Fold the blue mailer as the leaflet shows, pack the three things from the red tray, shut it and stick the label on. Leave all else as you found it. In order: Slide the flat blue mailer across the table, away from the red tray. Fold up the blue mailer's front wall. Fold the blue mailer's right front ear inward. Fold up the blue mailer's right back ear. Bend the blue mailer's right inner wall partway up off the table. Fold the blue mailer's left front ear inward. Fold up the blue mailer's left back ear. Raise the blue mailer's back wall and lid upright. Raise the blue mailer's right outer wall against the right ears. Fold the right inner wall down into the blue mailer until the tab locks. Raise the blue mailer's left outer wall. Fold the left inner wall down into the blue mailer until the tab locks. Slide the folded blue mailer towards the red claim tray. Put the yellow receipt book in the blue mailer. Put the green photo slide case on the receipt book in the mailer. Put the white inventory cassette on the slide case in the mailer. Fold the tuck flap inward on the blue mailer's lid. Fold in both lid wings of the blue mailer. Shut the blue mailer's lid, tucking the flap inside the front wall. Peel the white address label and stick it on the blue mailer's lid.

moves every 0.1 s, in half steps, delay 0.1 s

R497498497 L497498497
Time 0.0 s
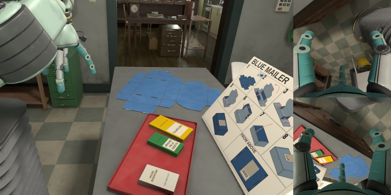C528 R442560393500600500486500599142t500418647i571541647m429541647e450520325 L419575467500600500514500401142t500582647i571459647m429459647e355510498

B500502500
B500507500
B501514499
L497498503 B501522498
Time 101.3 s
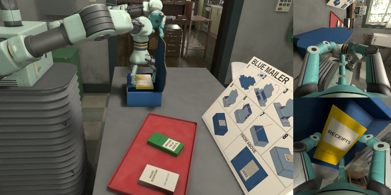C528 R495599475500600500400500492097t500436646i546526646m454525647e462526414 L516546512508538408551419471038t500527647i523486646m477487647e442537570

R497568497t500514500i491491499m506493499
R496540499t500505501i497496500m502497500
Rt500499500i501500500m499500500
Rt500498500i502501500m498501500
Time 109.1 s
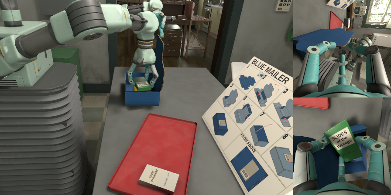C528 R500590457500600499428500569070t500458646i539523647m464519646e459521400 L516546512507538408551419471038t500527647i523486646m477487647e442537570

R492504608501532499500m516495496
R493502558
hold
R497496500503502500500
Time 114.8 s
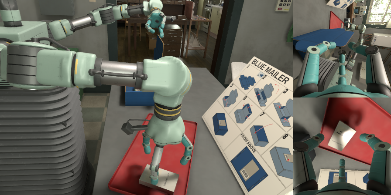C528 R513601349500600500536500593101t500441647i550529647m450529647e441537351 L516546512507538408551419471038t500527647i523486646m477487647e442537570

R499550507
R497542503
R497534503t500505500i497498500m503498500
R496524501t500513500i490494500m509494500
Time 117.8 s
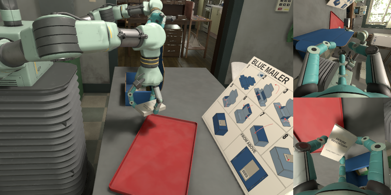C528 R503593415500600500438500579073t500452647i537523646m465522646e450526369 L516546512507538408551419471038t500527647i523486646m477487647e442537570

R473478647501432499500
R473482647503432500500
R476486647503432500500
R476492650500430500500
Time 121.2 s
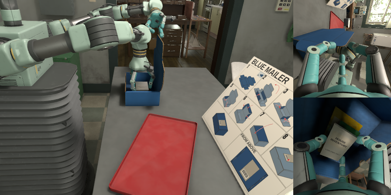C528 R494605477500600500400500492079t500448647i539524646m463522646e464532414 L516546512508538408551419471038t500527647i523486646m477487647e442537570

Rt500496500i509504500m487507500
Rt500501500i509504500m488506500
Rt500502500i502501500m491504500
R499496499500500500500t500502500i499499500
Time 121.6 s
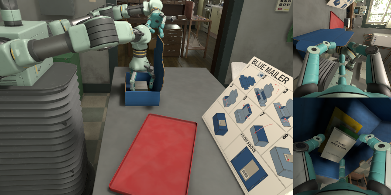C528 R494605477500600500400500492096t500445647i549528647m451528646e464532414 L516546512507538408551419471038t500527647i523486646m477487647e442537570

R499482499m498501500
R499464499
R499438499m504498500
R497422489500496500500t500503500i496498500 L494498494
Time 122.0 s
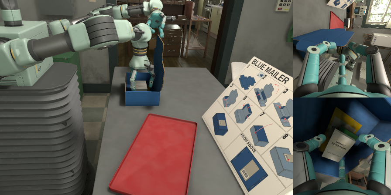C528 R495603477500600500400500492097t500446647i547527647m448530646e464531414 L516546512507538408551419471038t500527647i523486646m477487647e442537570

R498422448500480500500t500510500i490494500m511494500 L494504480
R499434398500462500500i490494500m511494500 L494512463
R496458356500448500500t500511500i490494500m511494500 L495518451e510506490
R493476336501442501500t500511500i490494500m511494500 L497520443499500501500
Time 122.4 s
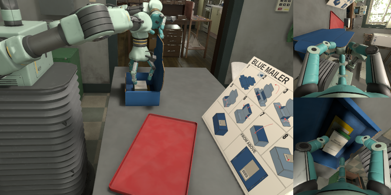C528 R495591468500600500402500480076t500455647i539522647m458524646e461524409 L516548510507538408551419471038t500527647i523486646m477487647e442537570

R493488339504442499500t500512500i489494500m510494500 L494518443
R498490354511444494500t500512500i490495500m510494500 L494518449t500495500i497502500m504502500
R511480387527452487500t500505500i495498500m509495500 L494512463i496502500
R523472419542462483500t500504500i497498500m504498500 Lt500495500i496502500m504503500
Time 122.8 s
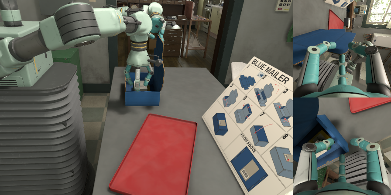C528 R494589443501600504413503450049t500469647i527516647m470517647e456522385 L516551501507537407552419472034t500525647i522487646m478487647e442538570

R536466443556470480500m504498500 Lt500495500i496502500m504503500
R542464454562474477500t500504499i495497499m503498499 L497498497501500501500t500495500i496502500m504503500
R545462460565474477500t500501500i499499500m502499500 Lt500495500i496502500m505502500
R546462461565476477500 Lt500495500i496502500m505502500
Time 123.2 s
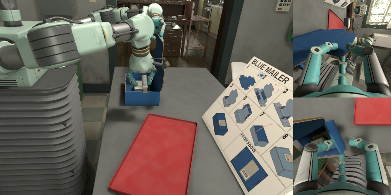C528 R500584434509594534425529440041t500472646i524514646m475515646e449530364 L516552499507537408552420472023t500518647i518490646m483491647e442539569

R546462461565476477500 Lt500495500i496503500m505502500
R548464463565476477500i501501500 Lt500495500i496503500m505503500
R548464463566476475500 Lt500495500i496503500m505503500
R551466466563476476500 Lt500495500i496502500m505503500
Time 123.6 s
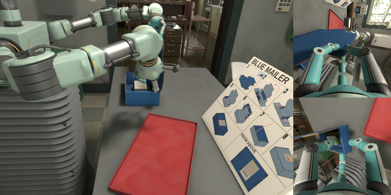C528 R508578429513574566439558447041t500472647i525514647m475515646e443542351 L516552499507538408552420471012t500512647i513492647m488493647e443538569

R564470484555480478500 Lt500495500i496502500m505503500
R572476507542484483500 Lt500494500i495502500m501501499
R558484518527490490500 Lt500494499i495503500
Li495503500
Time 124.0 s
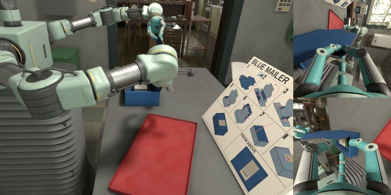C528 R519573427511550586452578461042t500472647i525514646m475515646e445553351 L516551499507538408552420471005t500509648i509495647m490494648e443538569

Lm503502498
R499496501501500499500 Lt500492496i494504495m509505495
Lt500488493i488507491m516509491
Lt500484491i484509488m519511488
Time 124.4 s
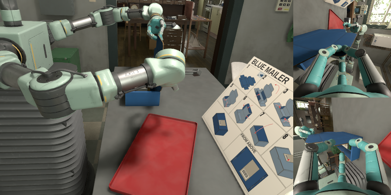C528 R521572428510546588453580464042t500472647i525515646m475515646e448555355 L516552499507538408552420471001t500506647i507496647m490494647e443538569

R497498503
Lt500486492
hold
L497498503
hold
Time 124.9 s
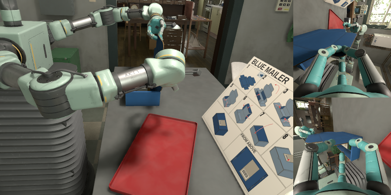C528 R521572429510546588453580464042t500472647i525515646m475515646e448555355 L516552499507538408552420471000t500505647i506496646m491494647e443538569

hold
hold
L486500500501500479500t500484490i482511487m521512486
L475502500504500456500t500478485i475515479m528517478
L463504500505498438500t500477484i474516478m529517477
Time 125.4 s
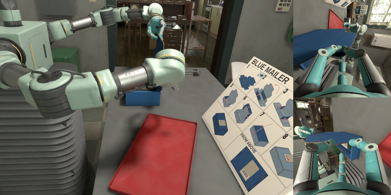C528 R521572429510546588453580464042t500472647i525515646m475515646e448555355 L516552499508538408551419471000t500505647i506496646m491494647e442539569

L460506500505498432500
L462510502507498431500
L466512500507500431500
L470516502507500431500e458536548
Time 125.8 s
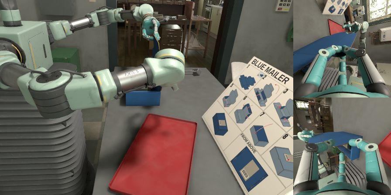C528 R521572429511546588453581464042t500472647i525515646m475515646e448555355 L510552499521535409521407469000t500505647i504496645m490496646e434542581

L472522500507500431500
L475526500507500431500
L477530500507500431500
L480530500507500431500
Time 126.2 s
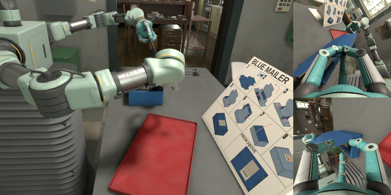C528 R521572429511546588453580464042t500472647i525515646m475515646e448555355 L506554499533527410484407466000t500506647i504497645m489498646e427548589

L482532499507500431500
L483530497507500428500
L484528499507500428500
L489528500507500428500
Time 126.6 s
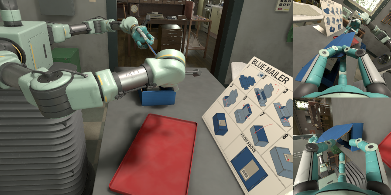C528 R522572429510546588453580463042t500472647i525515646m475515646e448555355 L504559499541516410451421463000t500506647i503496645m489497647e423558593

L492530500505500429500
L496532499505500429500t500476484
L500532500505500429500
L504532499505500429500
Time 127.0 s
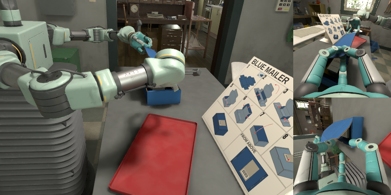C528 R521572429511546588453580463042t500472647i525515646m475515646e448555355 L503563499545503411425446461000t500506647i503496645m489497647e420573593

L508532500505500429500
L516534501504500428500
L518532501504500431500e511620424
L514524503502500449500e511590435
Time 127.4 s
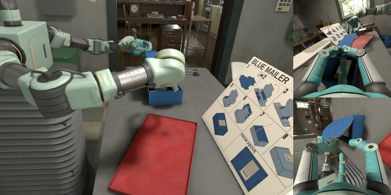C528 R521572429511546588453580463042t500472647i525515646m475515646e448555355 L504569499543489410411480460000t500506647i503496645m489497647e420592587

hold
hold
L497498500
hold
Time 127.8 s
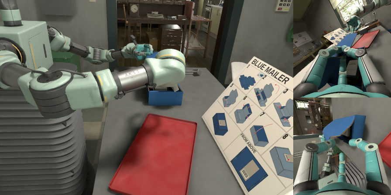C528 R521572429510546588453580463042t500472647i525515646m475515646e448555355 L506572499539481410408500460000t500505647i503496645m489497647e421603580

hold
L490484499497500525500t500480486i481514482m528512480e499484513
L480468497495500551500t500497494i496505493m512504491
L476454499493500572500t500514499i515494500m493493498
L477450500492500579500t500520501i521489502m486489501
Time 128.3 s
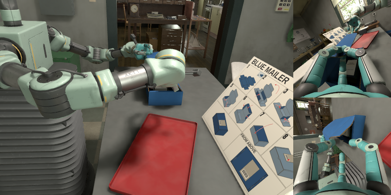C528 R522572429510546588453580463042t500472647i525515646m475515646e448555355 L505570499541484410409489460000t500506646i504496645m489497646e420600582

L486452500492498582500t500519501m485487502
L492456500492498585500t500518501i512493502m489490502
L500458500492500585500t500513500m496497501
L504460501491500586500t500509500
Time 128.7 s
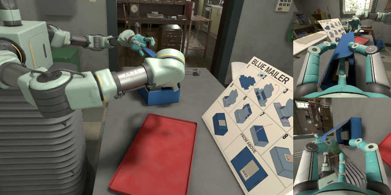C528 R521572429511546588453580464042t500472647i525515646m475515646e448555355 L503563499545501411423450461040t500528646i523486646m475486647e421581591

L509460503492500585500t500501500m501501500
L507462507494498581500t500495500
L503472534496498561500t500493500
L498486565497498540500
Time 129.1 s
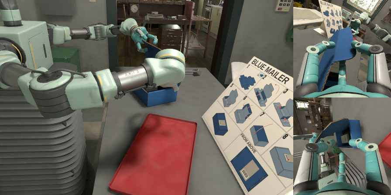C528 R521572429510546588453580463042t500472647i525515646m475515646e448555355 L504558499541517410455418464045t500534646i525485646m474485647e424565592

L499500583496494535500
L503508582496492544500
L510512569496488558500
L515516559496484569500e507458493
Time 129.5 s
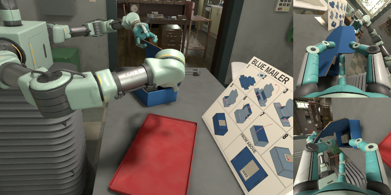C528 R521572429510546588453580463042t500472647i525515646m475515646e448555355 L505557510538525411477409465042t500529646i525485646m475485647e421561594

L517518554496482575500
L517520554495482576500
L517520554496482575500
L520526554496484569500
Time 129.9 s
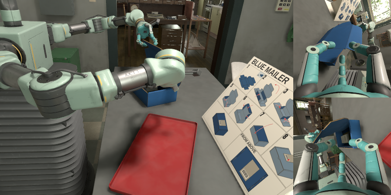C528 R521572429511546588453580463042t500472647i525515646m475515646e448555355 L507561520533537413517407467042t500529646i525485646m475485647e422554593

L524542546498488554500
L527558538499492535500
L520552525
hold
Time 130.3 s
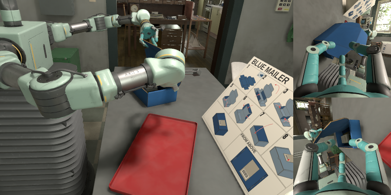C528 R521572429511546588453580463042t500472647i525515646m475515646e448555355 L511568528525545415549418471042t500529646i525485646m475485647e427552589

hold
L496500499500500500500
hold
hold
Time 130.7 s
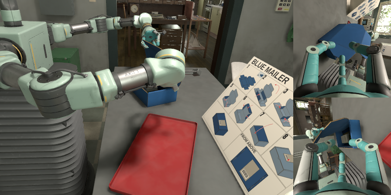C528 R521572429510546588453580463042t500472647i525515646m475515646e448555355 L513572530525546415552419471042t500529646i525485646m475485647e428554588

hold
hold
L499496499
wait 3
R492506511489514511500 L496472501t500501500m501500500
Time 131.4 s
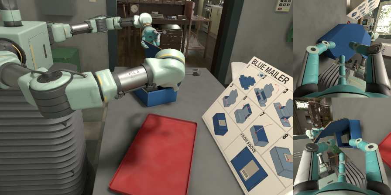C528 R521572429510546588453580463042t500472647i525515646m475515646e448555355 L513572530525546415552419471042t500529646i525485646m475485647e429554588

R486514520479528524500e496468496 L494448503t500497499i496503498m505503498
R482520530469542534500e494452497 L492432503500502494500t500498500i499501500m502501500
R479522533466546537500e497440506 L486434500501502490500t500497499i496503499m505503498
R480524534465548538500e506440520 L480450492501504482500t500493498i491505497m509505497
